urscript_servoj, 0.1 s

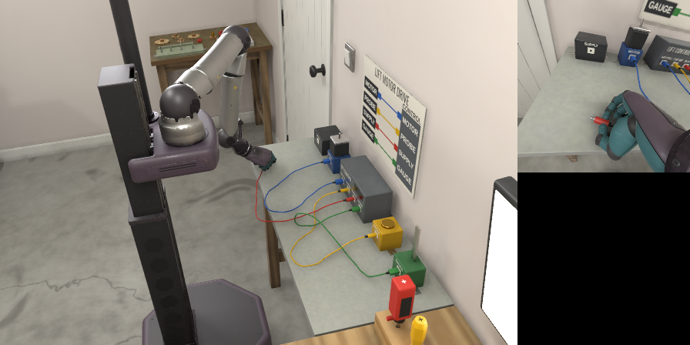R joints -51 77 5 115 40 -56 43, 344 282 -4, 14 39 -91, 94 -34 0, 0, tips 18 35 105, 19 57 107, 7 43 65, -10 41 58, -21 40 52. Torso joints 828. Base. Camera 83 -1287 1044, 12 82 -56, 98 -19 -7
servoj([-0.8942, 1.3522, 0.0945, 2.0082, 0.7051, -0.9815, 0.7517])
rq_move(254)
set_thumb([0.018, 0.035, 0.105])
set_index([0.019, 0.057, 0.107])
set_middle([0.007, 0.043, 0.065])
set_ring([-0.010, 0.041, 0.058])
set_little([-0.021, 0.040, 0.052])
set_torso([0.828])
set_base([0.000, 0.000, 0.0000])

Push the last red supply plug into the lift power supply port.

servoj([-0.8978, 1.3191, 0.0963, 2.0266, 0.7333, -0.9681, 0.7445])
rq_move(255)
set_thumb([0.018, 0.041, 0.102])
set_index([0.020, 0.050, 0.104])
set_middle([0.007, 0.043, 0.063])
set_ring([-0.010, 0.042, 0.057])
set_little([-0.021, 0.041, 0.051])
